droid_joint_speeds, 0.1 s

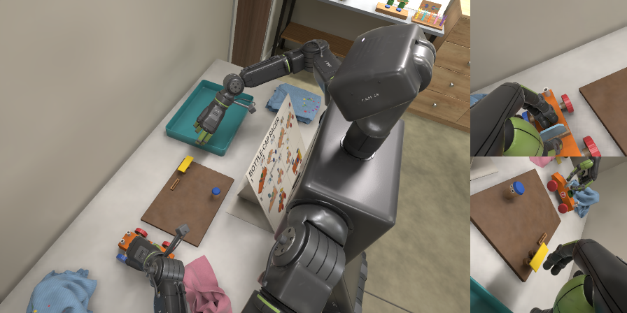R joints 69 64 -92 104 102 -36 -78, 462 -221 132, 40 0 -91, -9 100 -4, 55, tips 15 12 125, 24 82 125, 6 82 126, -10 40 66, -22 39 60. L joints 23 67 -60 120 18 -38 79, 408 216 83, 7 -33 -94, -100 0 -8, 20, tips 15 -29 124, 24 -64 125, 6 -65 126, -10 -40 63, -21 -39 57. Torso joints 475. Base. Camera 132 454 963, 17 -60 -78, -91 -40 11

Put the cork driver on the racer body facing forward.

[0.02, 0.01, -0.01, 0.07, -0.07, 0.01, 0.10, 0.48, 0.000, 0.039, 0.000, -0.003, -0.045, 0.000, 0.000, -0.043, 0.000, 0.000, 0.000, 0.000, 0.000, 0.000, 0.000, 0.03, 0.04, 0.01, 0.05, 0.05, -0.03, -0.01, 0.79, 0.000, 0.000, 0.000, 0.000, 0.000, 0.000, 0.000, 0.000, 0.000, 0.000, 0.000, 0.000, 0.005, 0.008, 0.011, 0.000, 0.000, 0.000, 0.00]
